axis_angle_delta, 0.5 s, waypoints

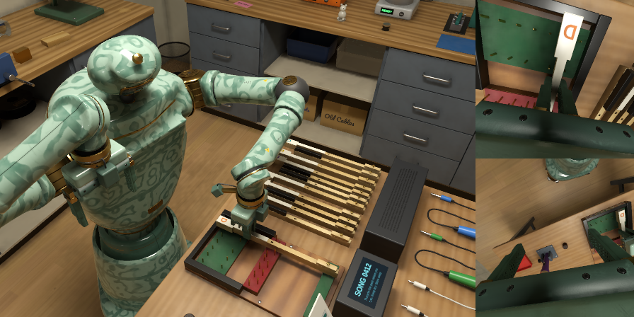R 345 -225 1105, 0 0 -100, 0 100 0, 110. L 492 53 859, 0 -1 -100, -18 98 -1, 12. Base. Camera 903 -477 1707, -49 57 -66, 77 64 -1

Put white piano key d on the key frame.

right position: 0.0 0.0 0.0
left position: 0.0 0.0 -0.8; rotation: 0.34 -0.22 -0.92 0.6; gripper: 0.0
base: 0.0 0.0 0.0
